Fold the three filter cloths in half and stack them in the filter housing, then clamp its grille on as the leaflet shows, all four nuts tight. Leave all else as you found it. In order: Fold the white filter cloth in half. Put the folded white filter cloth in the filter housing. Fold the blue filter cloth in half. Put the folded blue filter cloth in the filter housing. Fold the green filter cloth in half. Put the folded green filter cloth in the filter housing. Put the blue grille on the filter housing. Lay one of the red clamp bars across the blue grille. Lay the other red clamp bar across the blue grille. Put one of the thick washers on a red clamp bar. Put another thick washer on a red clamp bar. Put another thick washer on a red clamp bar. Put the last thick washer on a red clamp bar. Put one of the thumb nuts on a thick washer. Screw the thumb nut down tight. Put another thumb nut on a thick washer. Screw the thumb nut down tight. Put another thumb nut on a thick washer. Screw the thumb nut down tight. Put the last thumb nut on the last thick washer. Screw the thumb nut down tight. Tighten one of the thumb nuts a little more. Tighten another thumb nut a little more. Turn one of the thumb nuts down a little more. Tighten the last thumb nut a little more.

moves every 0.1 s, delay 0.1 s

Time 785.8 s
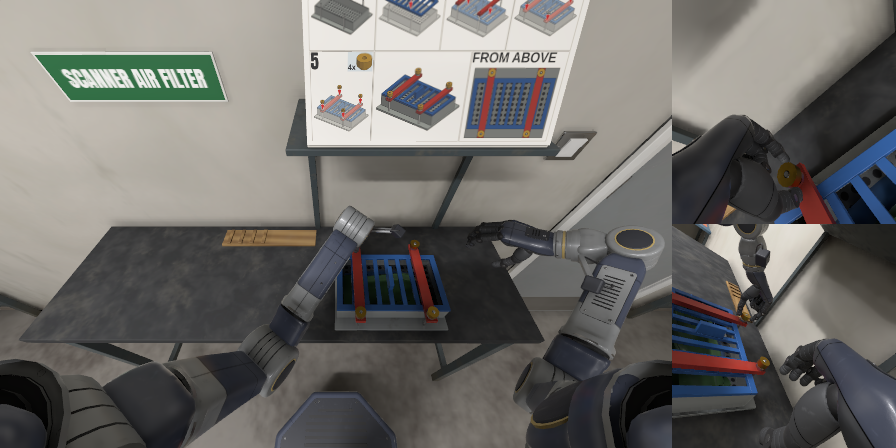C549 R592631338469593521424462552064t515507624i521586626m504587625r488587622l472589609e589627263 L513651360500600500492500400016t517475625i515433626m507456568r490459562l478460556e466629276 E500549

Lt498488498i502512498
Li502511497
Lt497489498i503511497
Lt496489497i504512496
Lt495488497i505512496
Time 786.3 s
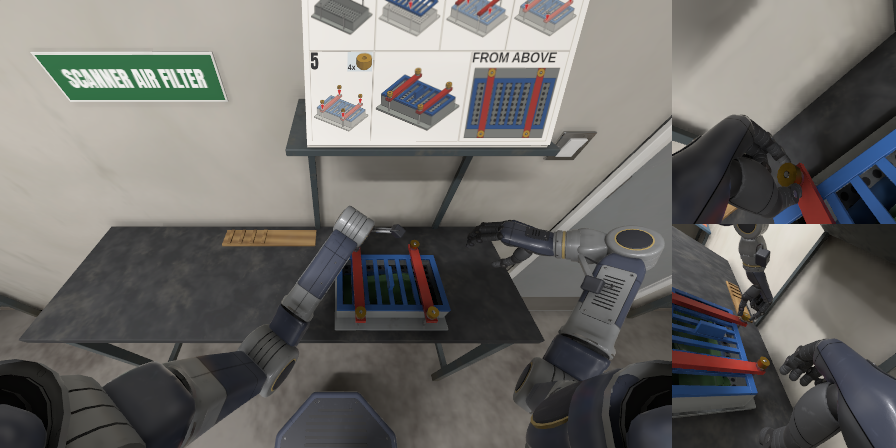C549 R592631338469593521424462552064t515507624i521586626m504587625r488587622l472589609e589627263 L513651360500600500492500400011t514472625i517436626m507456569r490459562l478460556e466629276 E500549

Lt495486497i505512496
Lt496485498i504513497
Lt498485498i502513497
Lt500485498i500513497
Lt497496500i503503500
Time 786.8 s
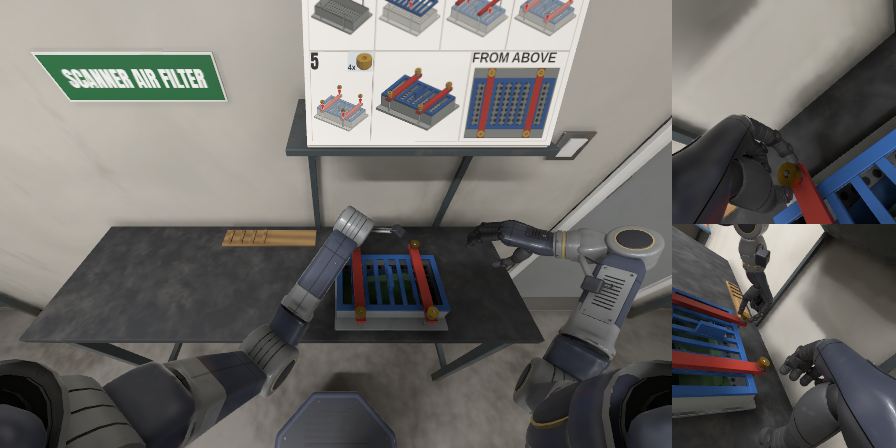C549 R592631338469593521424462552064t515507624i521586626m504587625r488587622l472589609e589627263 L513651360500600500492500400005t503468625i527440626m507456569r490459562l478460556e466629276 E500549

Lt496499500i504500500
Lt496501500i504498500
Lt499503499i501497499
Lt506506500i495494500
Lt513508500i488492500
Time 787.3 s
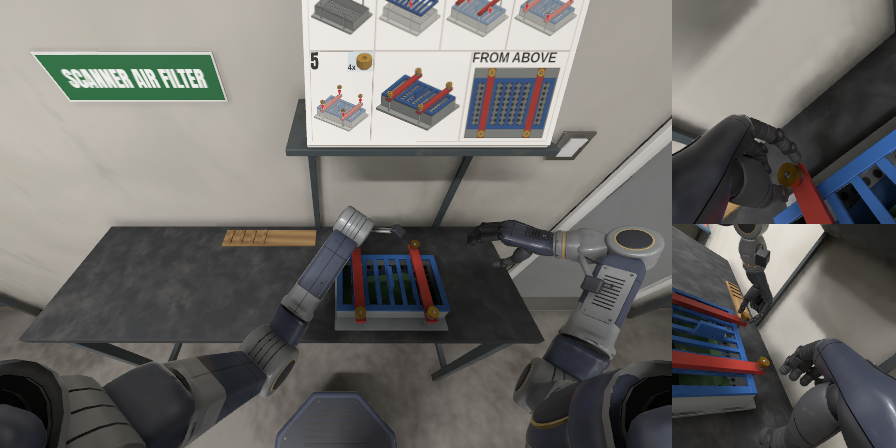C549 R592631338469593521424462552064t515507624i521586626m504587625r488587622l472589609e589627263 L513651360500600500492500400008t501470625i530438625m507456569r490459562l478460556e466629276 E500549

Lt516507500i485494500
Lt512502500i490499500
Lt506495499i496505499
Lt501489498i500511498
Lt500487498i501513498
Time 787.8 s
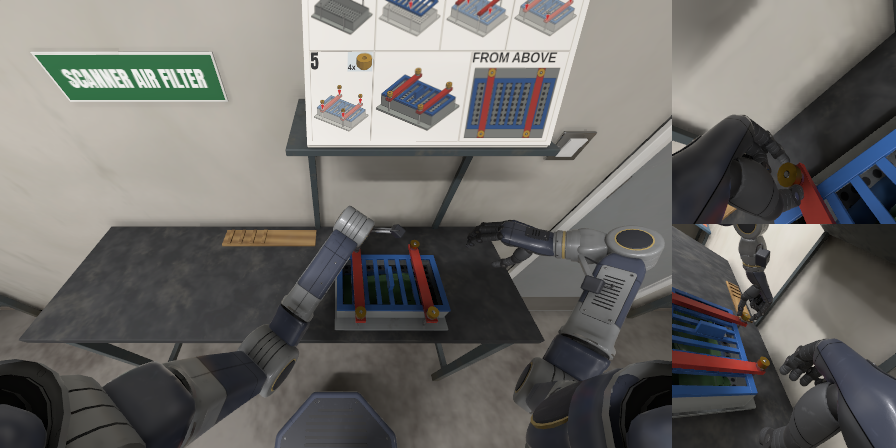C549 R592631338469593521424462552064t515507624i521586626m504587625r488587622l472589609e589627263 L513651360500600500492500400013t517474625i516435625m507456569r490459562l478460556e466629276 E500549

Lt497489498i501511498
Li502511497
Lt496489497i503511496
Lt496488497i505512496
Lt495487498i505512497
